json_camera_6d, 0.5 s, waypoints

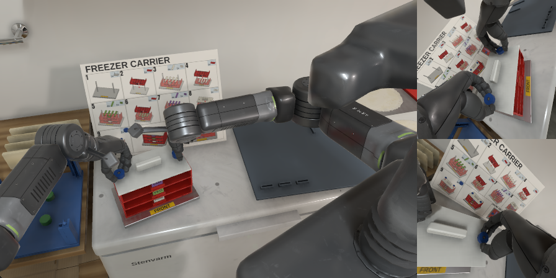R -83 36 896, 0 72 70, -13 -69 71, 17, tips 11 30 124, 24 63 125, 6 61 125, -10 43 56, -22 42 51. L -230 84 843, 0 72 69, -43 63 -65, 23, tips 16 -26 125, 24 -65 126, 6 -64 125, -10 -40 66, -21 -39 60. Base. Camera 782, 0 -72 -69
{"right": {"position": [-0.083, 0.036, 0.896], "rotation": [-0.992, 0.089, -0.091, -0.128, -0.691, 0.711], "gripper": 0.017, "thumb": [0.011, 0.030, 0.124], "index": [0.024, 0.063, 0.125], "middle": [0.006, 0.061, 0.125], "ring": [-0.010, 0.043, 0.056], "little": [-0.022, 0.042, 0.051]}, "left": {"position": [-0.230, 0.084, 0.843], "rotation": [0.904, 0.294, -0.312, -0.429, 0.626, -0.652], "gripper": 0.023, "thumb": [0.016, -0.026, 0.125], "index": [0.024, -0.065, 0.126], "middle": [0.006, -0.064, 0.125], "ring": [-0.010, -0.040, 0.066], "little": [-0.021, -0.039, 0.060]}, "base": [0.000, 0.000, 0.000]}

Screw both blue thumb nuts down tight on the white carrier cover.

{"right": {"position": [-0.085, 0.036, 0.896], "rotation": [-0.992, 0.085, -0.090, -0.124, -0.689, 0.714], "gripper": 0.003, "thumb": [0.025, 0.048, 0.117], "index": [0.022, 0.051, 0.121], "middle": [0.006, 0.056, 0.122], "ring": [-0.010, 0.043, 0.056], "little": [-0.021, 0.041, 0.051]}, "left": {"position": [-0.230, 0.086, 0.842], "rotation": [0.394, 0.636, -0.664, -0.919, 0.274, -0.283], "gripper": 0.005, "thumb": [0.015, -0.041, 0.121], "index": [0.023, -0.057, 0.123], "middle": [0.006, -0.057, 0.122], "ring": [-0.010, -0.040, 0.061], "little": [-0.020, -0.040, 0.055]}, "base": [0.000, 0.000, 0.000]}
